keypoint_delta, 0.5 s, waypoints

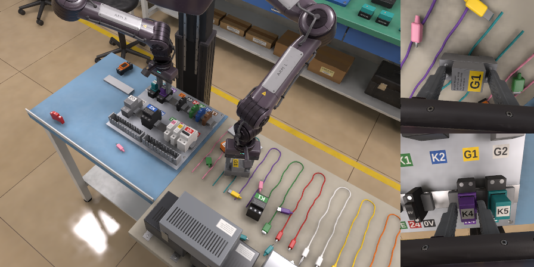R -106 945 941, 0 100 0, -82 0 57, 30. L 173 962 596, 0 100 0, -100 0 8, 64. Base. Camera 1813, 3 80 60, 100 -4 0

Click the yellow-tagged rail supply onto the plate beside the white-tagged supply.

R500500500 L499504501539499496463499501 B500500500
